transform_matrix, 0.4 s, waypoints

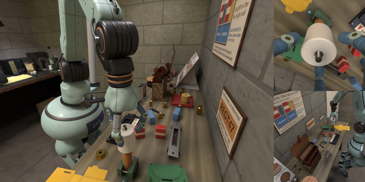R 341 -209 175, 0 0 -100, -16 99 0, 68, tips 0 -42 146, 36 21 146, -36 21 146. Base. Camera 482 -467 430, -33 86 -40, 94 35 -3
matrix: -0.987 -0.159 0.004 0.341 -0.159 0.987 -0.003 -0.209 -0.003 -0.003 -1.000 0.175; gripper: 0.068; thumb: 0.000 -0.042 0.146; index: 0.036 0.021 0.146; middle: -0.036 0.021 0.146
base: 0.000 0.000 0.000

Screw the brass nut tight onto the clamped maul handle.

matrix: -0.987 -0.159 0.004 0.339 -0.159 0.987 -0.003 -0.209 -0.003 -0.004 -1.000 0.218; gripper: 0.065; thumb: 0.000 -0.038 0.146; index: 0.032 0.018 0.147; middle: -0.032 0.018 0.146
